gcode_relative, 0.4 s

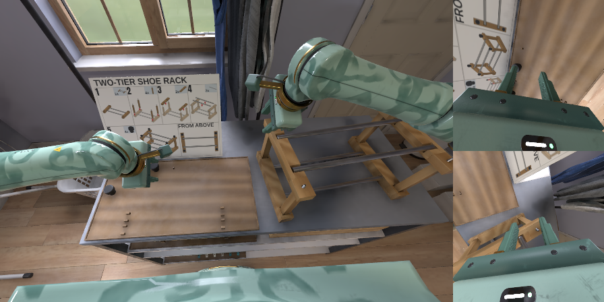R 470 -132 252, 40 16 -90, 92 -3 40, 43. L 407 197 127, 38 -5 -92, -92 -3 -38, 45. Base. Camera 122 -5 595, 59 -3 -81, -5 -100 0

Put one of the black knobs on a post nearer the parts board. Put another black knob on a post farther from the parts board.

T1 G91 G1 X-0.4 Y-0.2 Z0.4
T2 G91 G1 X-0.6 Y0.0 Z-0.2
M100 (base) 0.0 5.6 0.0
